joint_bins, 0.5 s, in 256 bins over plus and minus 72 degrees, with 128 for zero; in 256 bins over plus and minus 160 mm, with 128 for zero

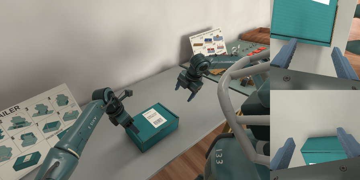R joints 110 54 -87 119 95 -95 -22, 425 -208 160, 28 -1 -96, -96 4 -28, 80. L joints 114 44 -101 99 -54 80 -41, 435 126 155, -12 -37 -92, -99 8 10, 67. Torso joints 254. Base. Camera 83 312 633, 68 -43 -59, -59 -80 -10

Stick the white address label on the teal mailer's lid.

128 128 128 128 128 128 128 186 128 142 130 120 127 143 112 186 128 128 128 128
